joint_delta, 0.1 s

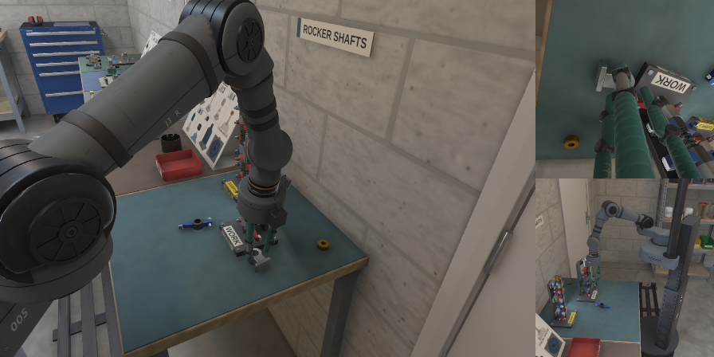R joints 4 -62 59 100 25 21 107, 396 360 46, -8 16 -98, -99 -13 6, 45. Torso joints 869. Base. Camera 428 -250 608, -1 86 -51, 100 3 3

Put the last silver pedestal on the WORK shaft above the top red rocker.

R509491524486521489485500 B500500500
